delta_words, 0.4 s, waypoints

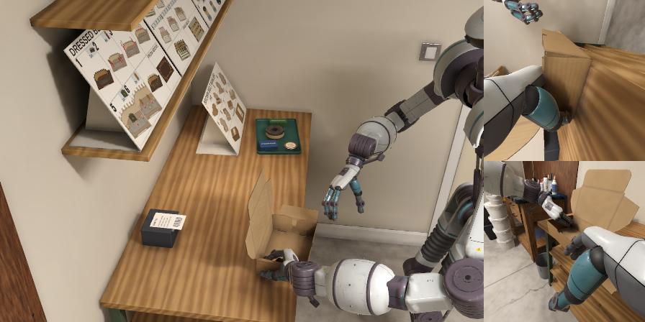R 373 1223 1444, 13 87 -47, -89 -11 -43, 100, tips 22 -2 153, 30 118 155, 6 118 154. L 73 1277 1212, -72 62 31, -35 6 -93, 4, tips 23 -46 153, 30 -71 153, 6 -71 154. Base. Camera 2149, 0 57 82, 100 0 0

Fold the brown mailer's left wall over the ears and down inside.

R right 6 down 9 away 15 tipaway 12 cw 9 tipleft 6 close 1t500500500i500500500m500500500 L right 12 down 1 near 9 ccw 4 close 4t500486495i500507497m500505498 B500500500
